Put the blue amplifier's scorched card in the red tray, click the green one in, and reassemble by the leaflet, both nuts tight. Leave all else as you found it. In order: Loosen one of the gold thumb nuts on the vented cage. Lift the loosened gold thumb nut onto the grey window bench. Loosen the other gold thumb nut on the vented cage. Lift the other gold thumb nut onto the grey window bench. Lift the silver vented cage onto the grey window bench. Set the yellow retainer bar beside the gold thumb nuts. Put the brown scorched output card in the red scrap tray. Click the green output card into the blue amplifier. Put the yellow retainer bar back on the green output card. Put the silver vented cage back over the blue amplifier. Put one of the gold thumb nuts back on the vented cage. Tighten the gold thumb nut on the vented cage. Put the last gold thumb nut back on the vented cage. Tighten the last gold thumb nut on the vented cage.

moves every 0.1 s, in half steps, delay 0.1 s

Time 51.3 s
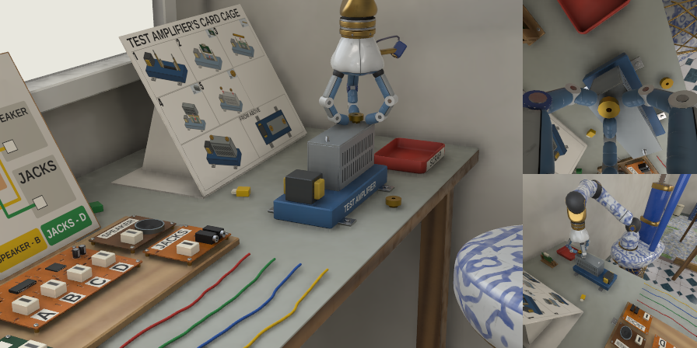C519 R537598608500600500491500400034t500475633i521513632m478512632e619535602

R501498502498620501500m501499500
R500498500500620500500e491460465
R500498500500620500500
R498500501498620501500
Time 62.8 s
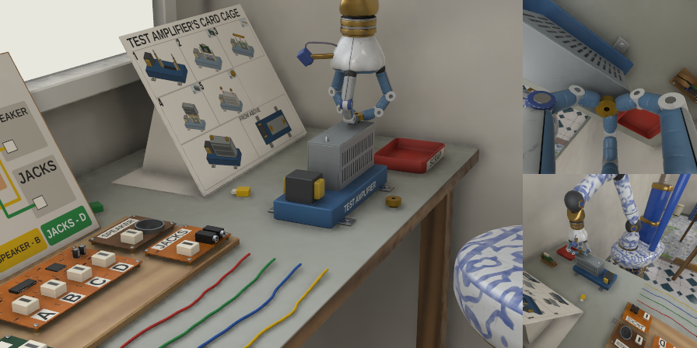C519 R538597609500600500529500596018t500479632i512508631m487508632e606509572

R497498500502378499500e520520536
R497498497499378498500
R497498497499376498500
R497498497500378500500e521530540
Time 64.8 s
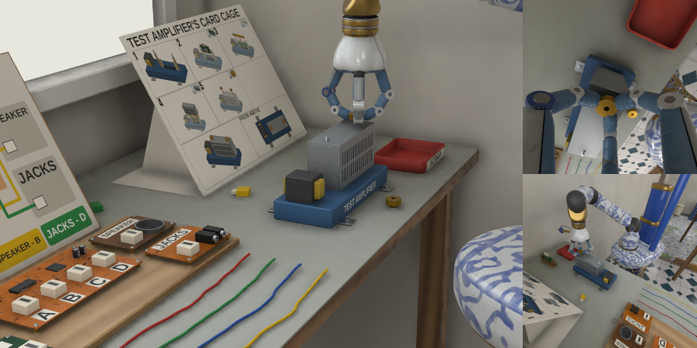C519 R538597607500600500580500440018t500478632i513507632m487508632e619547608

Rt500507496i495493495m505495496
Rt500506497i496494496m504496497
Rt500504498i497496497m503497498
R497498500t500502499i498499499m501499499
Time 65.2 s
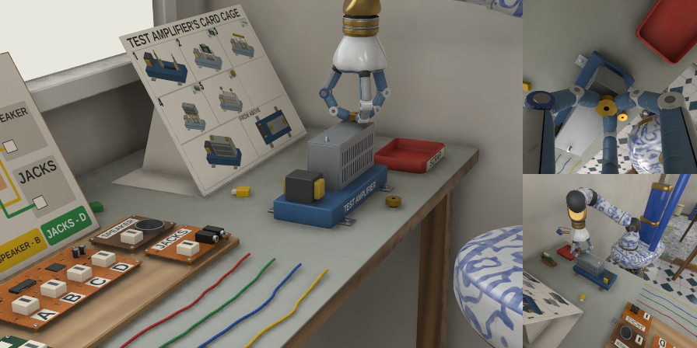C519 R538597608500600500591500459019t500478633i513507632m487508632e619548609

R494498500500504500500t500499500i499500500m500500499
R494500500500514500500i501500500m499500500
R496500501500530500500t500498500i501500500m498500500
R497500500500566500500t500497500i501500499m498500500
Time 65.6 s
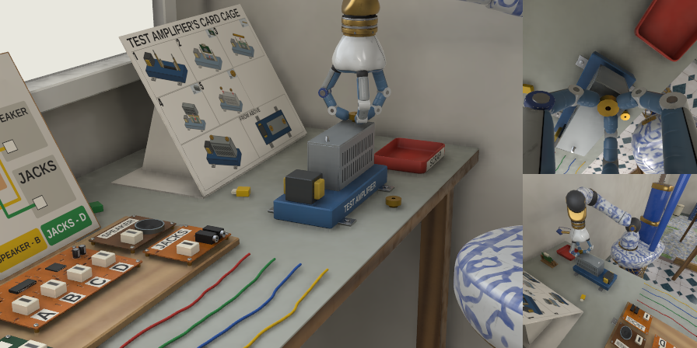C519 R538597608500600500589500455022t500477633i514509633m486509632e619548609

R497500500500602500500t500495500i505502499m494502500e503464482
R499500498500620500500t500498500i506503499m493503500
R500498500500624500500t500501500i506504499m494503500e502458475
R500498500500624500500t500502500i503502500m497501500
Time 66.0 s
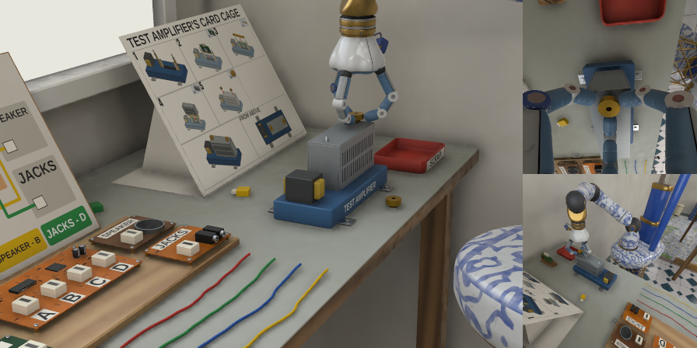C519 R537597607500600500535500406032t500474633i520511632m480512632e619541605

R498498501500624503500
R498498501500624503500i499500501e497454469
R500498500498622501500
R498500501500622500500
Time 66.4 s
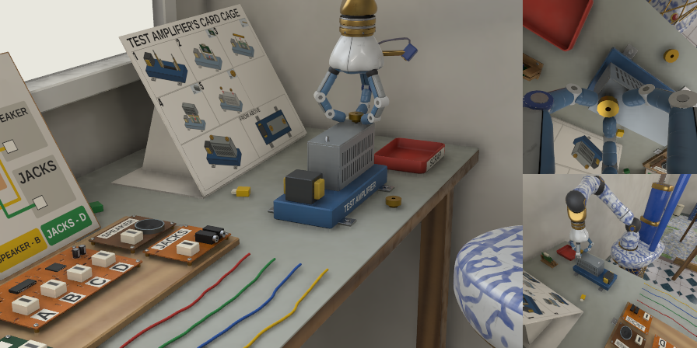C519 R537597608500600500448500414034t500475633i522513632m478512632e619531599

R498500501500624500500e487458461
R500498503501622502500
R501498502500622503500e487462461
R500498500498622501500
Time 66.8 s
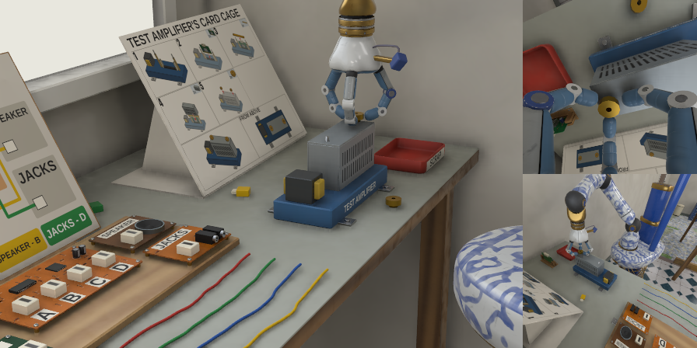C519 R537597608500600500403500476033t500475633i521513633m478512632e616522591

R501500502498622501500
R501500502500622500500e480470459
R501498502501622502500
R501498502501624502500
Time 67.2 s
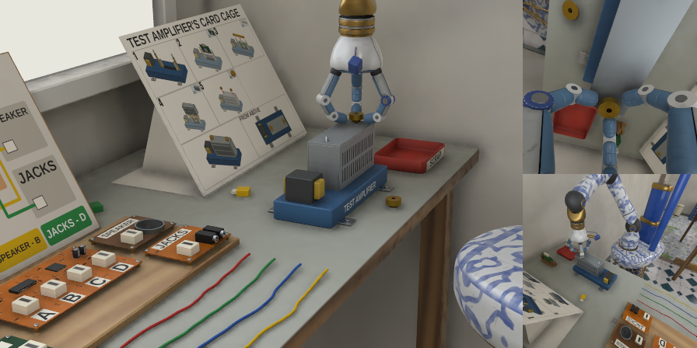C519 R537597608500600500428500569033t500475633i521513633m478512632e612515582

R502498499500622500500e480478464
R503500500500624500500
R501500502501622502500
R500498500501622502500e482486470
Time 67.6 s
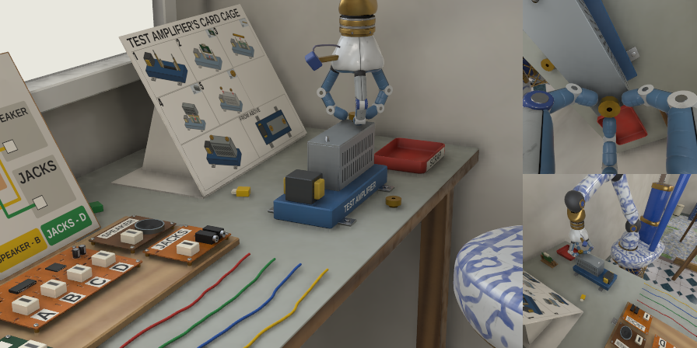C519 R538597608500600500509500600033t500475633i521513633m478512632e607510574

R502498499501622502500
R503500500501624502500
R502500499501622502500
R500500500498622501500e488494484
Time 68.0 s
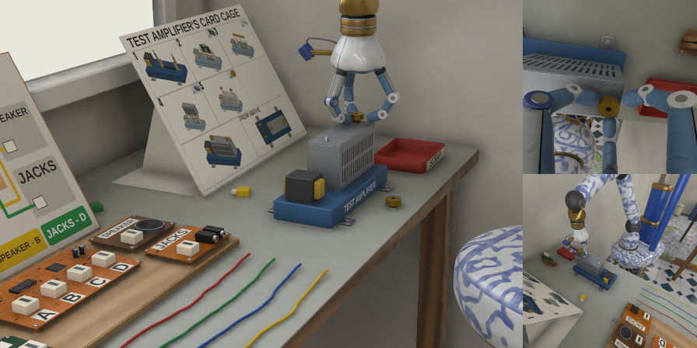C519 R538597608500600500583500556033t500475633i521513633m478512632e603507568

R500500500498616501500
R500498500500572500500
R499498498502528499500
hold
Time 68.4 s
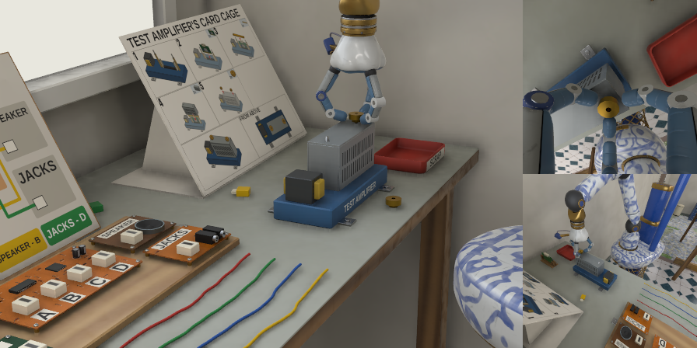C519 R538597608500600500600500495033t500475633i521513633m478512632e601506565

R500500500500500500500
hold
Rt500503500i498498500m502499500
R503500500500498500500t500505500i496497500m504498500
R506500500500496500500i496497500m504498500
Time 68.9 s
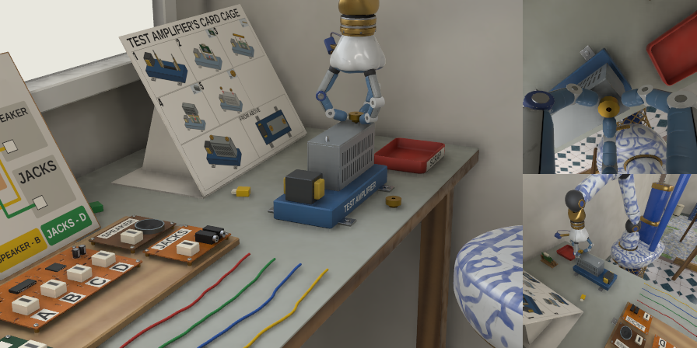C519 R538597608500600500600500493031t500477633i520512633m479512632e600506564

R506500500500494500500t500501500i495497500m504498500
R504500499500494500500t500499499i495497500m504498500
R503500500500496500500t500499499i495497500m504498500
R502500499500494500500i495497499m504498500
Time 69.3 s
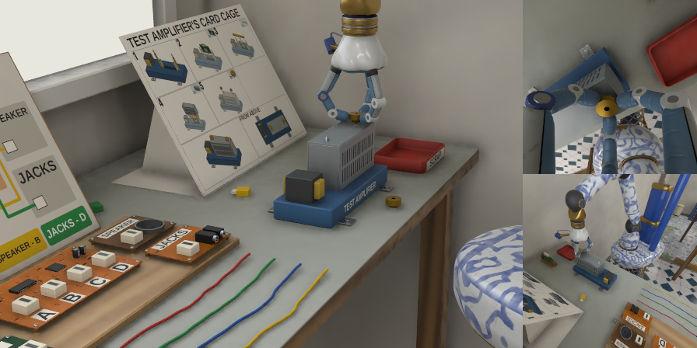C519 R538597608500600500600500496024t500477633i515509633m484509633e601506564

R502500499500488500500i499500500m501500500
R500500500500478500500t500505498i496498497m504498497
R500500503500440500500t500508496i492495494m508496494e509504513
R500500503500400500500t500510495i489493491m510494492
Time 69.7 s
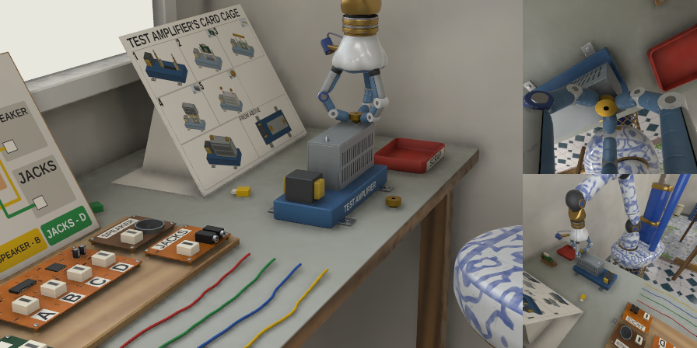C519 R538597608500600500600500510022t500477633i513508633m485509632e601506564

R500500503500382500500i490493493m509494494
R497498503500378500500t500509496e517510525
R497498503502376499500i491492494
R497498500502376499500t500509496e519514531
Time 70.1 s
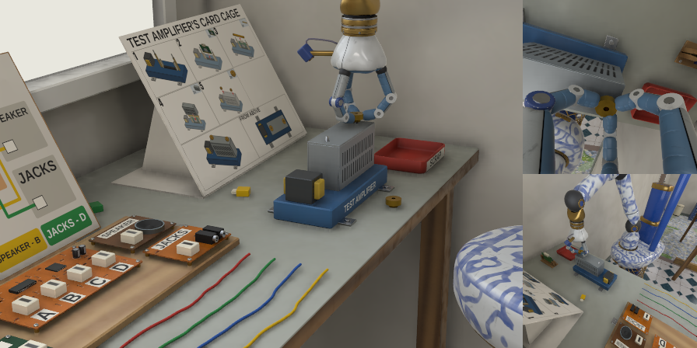C519 R538597609500600500558500581018t500478632i511508632m487508631e604507569

R497498500499378498500
R497498500499376498500
R497500497500376500500e520520536
R497500497500376500500i492491492
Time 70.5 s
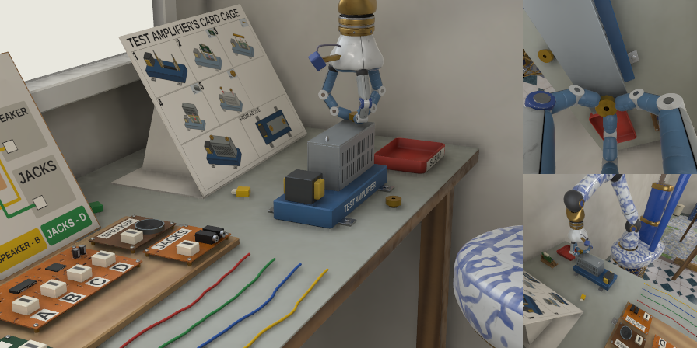C519 R537597609500600500473500596018t500478633i511508632m487508631e608510575

R497498497499376498500e522528541
R499498496502378499500
R500500497500378500500e522532541
R499500496500376500500
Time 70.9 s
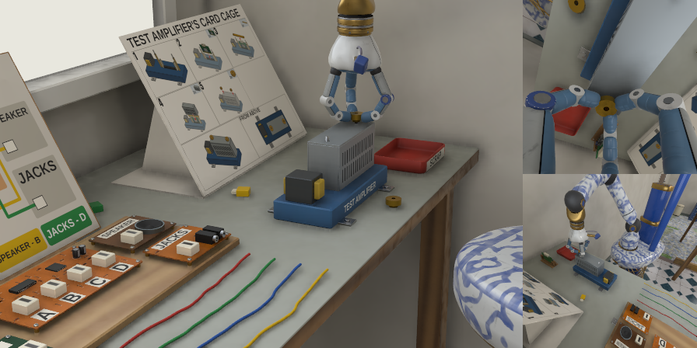C519 R536597608500600500408500539018t500478633i511508632m487508632e612516583

R500498497499376498500e518538545
R502498496502376499500t500509495i493490493
R502500496502378499500e515542542
R502498496500378500500
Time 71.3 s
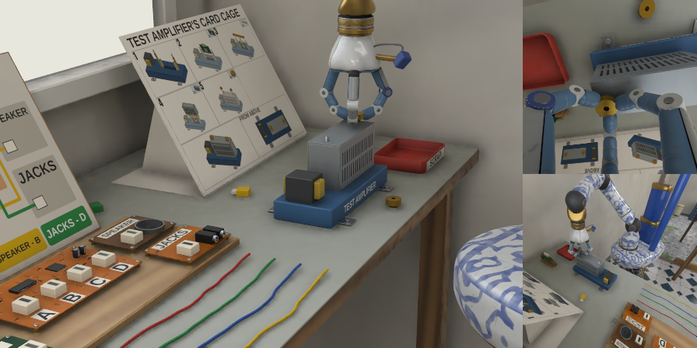C519 R537597607500600500412500453018t500478633i511508632m487508631e616523592

R503498497499376498500
R503498497502376499500e507548536
R504500499502378499500
R504498499499376498500
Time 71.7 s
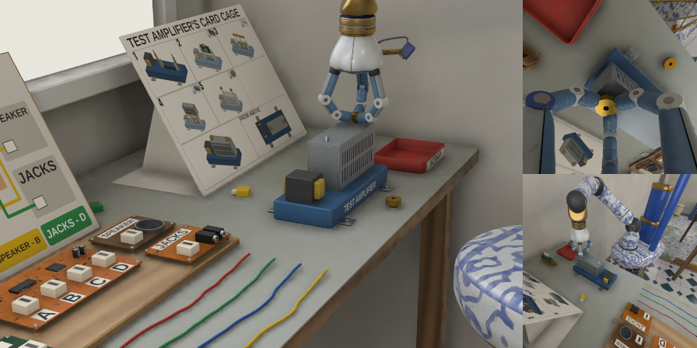C519 R537597607500600500481500402018t500478633i512508632m487508631e619532600

R503498500500376497500e501548531
R503500500502376499500
R503498500500378500500
R501498502499384498500m507494496e494542521
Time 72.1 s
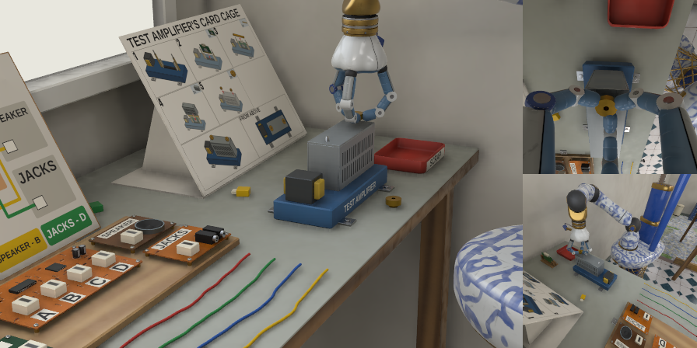C519 R538597607500600500565500424018t500478633i512507632m487508631e620542606

R500498500500426500500
R499498498500472500500
hold
hold
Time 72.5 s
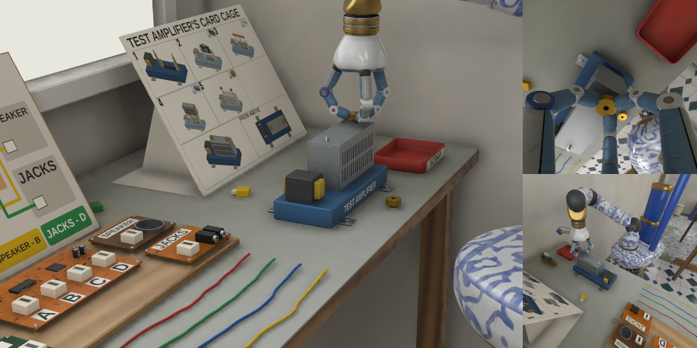C519 R539597608500600500591500459018t500478633i512507632m487508632e619548609

R496500498t500507496i494493495m505496496
R493500498500506500500t500503499i498497499m502498499
R493498498500516500500t500499500i501500500m499500500
R494500500500530500500t500498500m499500500
R496500501500562500500t500497500i501500499m498500500e499480490
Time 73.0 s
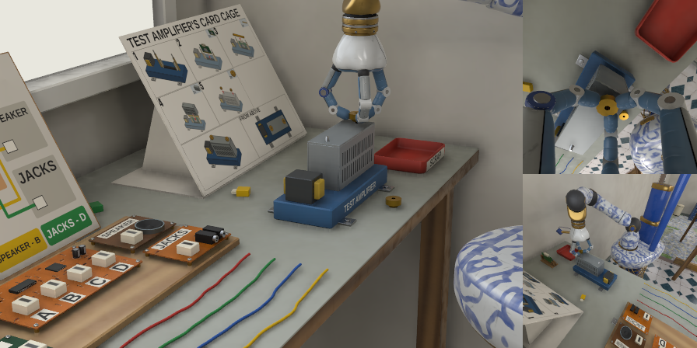C519 R538597607500600500589500455020t500478633i514509634m487509632e619548609

R497500500500596500500t500497500m498500500
R497500500500614500500t500495500i504503499m494502499
R499500498500614500500t500498500i506504499m493503500e502460477
R497500500500614500500t500501500i506504499
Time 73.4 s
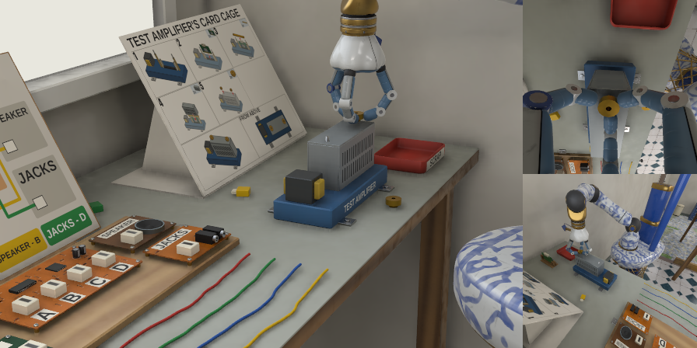C519 R538597607500600500549500413027t500474633i517510633m484510632e619541605

R498500501498614501500i503502500
R499498498500614503500i501500500m499500500e499458472
R500498500501612502500
R500498500500614500500
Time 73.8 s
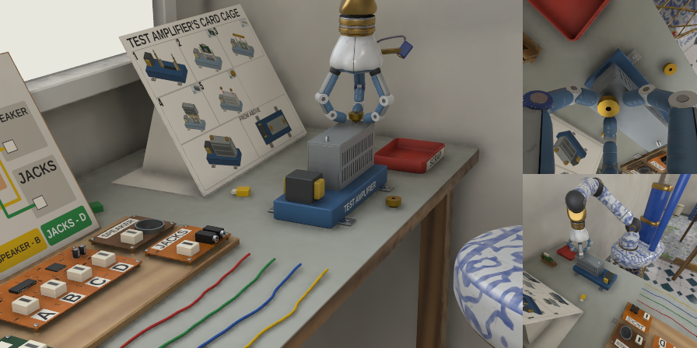C519 R537597607500600500469500405034t500475633i522513632m478513633e619533600

R498498501498614501500e491460465
R500500503498614501500
R501500502500612500500e488464465
R500498500501612502500
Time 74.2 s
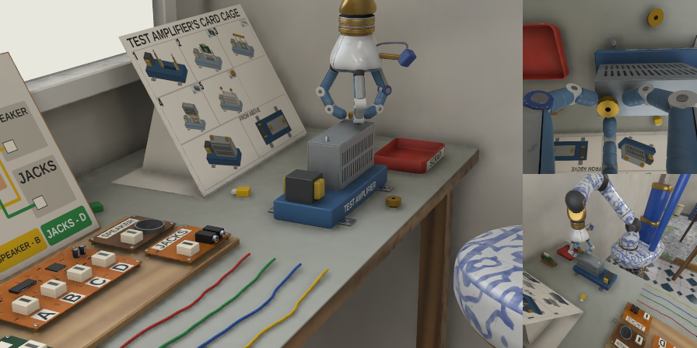C519 R537597608500600500409500458034t500475633i522512632m478512633e617524593

R501498502501612502500
R501498502498614501500e483468462
R501500502498614501500
R500500503501614502500e481476463
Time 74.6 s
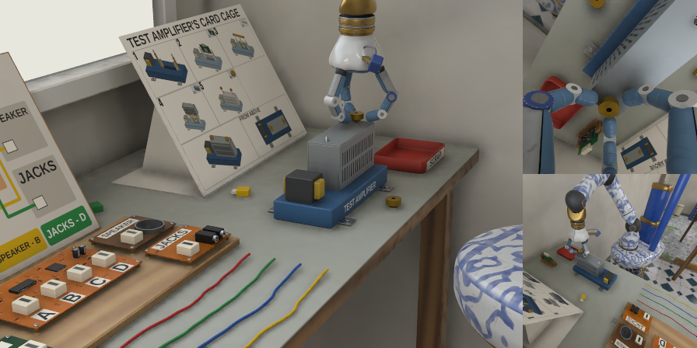C519 R537597608500600500404500528034t500475633i522512632m478512633e613516584

R501498502501612502500
R501498502500614500500
R503500500500612500500e480480467
R502500499501614502500
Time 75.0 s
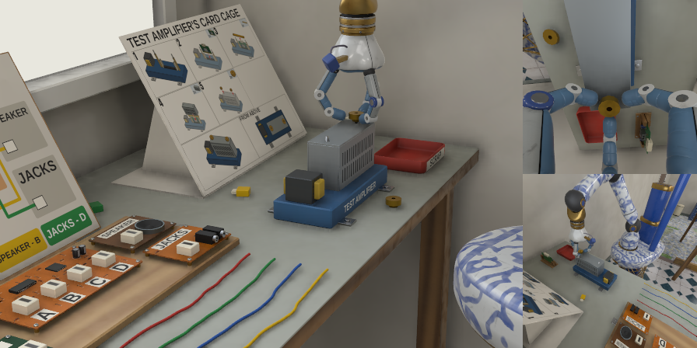C519 R537597608500600500465500594034t500475633i522512632m478512633e609511576

R503500500501612502500
R500498500500612503500e485488476
R500498500498606501500
R502498499500568500500
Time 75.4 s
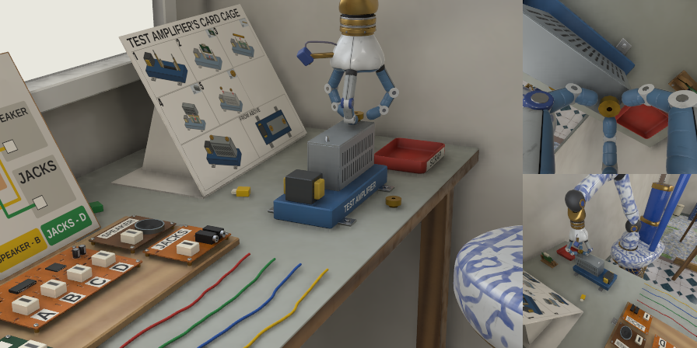C519 R537597608500600500545500589034t500475633i522512632m478512633e605508570

R500500500500526500500
hold
hold
R501500502502496499500t500503500i498499500m502499500
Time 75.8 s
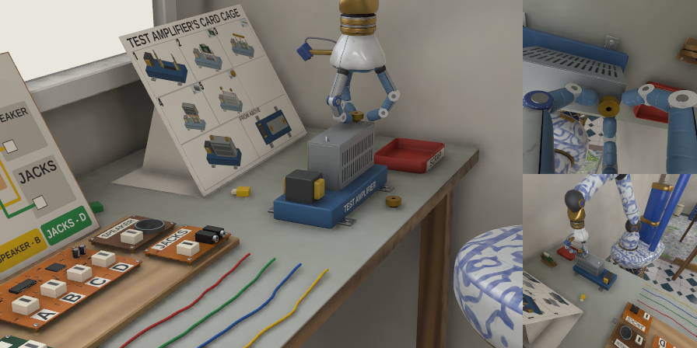C519 R538597608500600499570501571034t500475633i522512632m478512633e604507569

R504500505t500505500i496498500m504498500
R504500505500496500500m504498500
R501498502500494500500t500499500i496498500m504498500
R501500502500494500500t500499499i496498500m504498500
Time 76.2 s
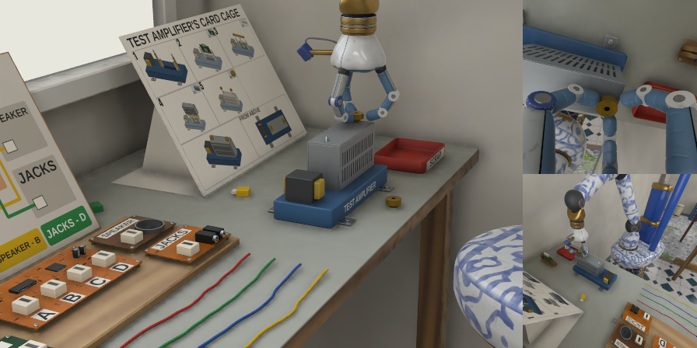C519 R538597609500600500568500573028t500477634i519511632m481511633e604507569

R501500502500494500500i496498500m504498500
R501500502500490500500i496498500m504497500
R500500500500478500500i496497500m504497500
R498500501500444500500i496497500m500500499e510508515
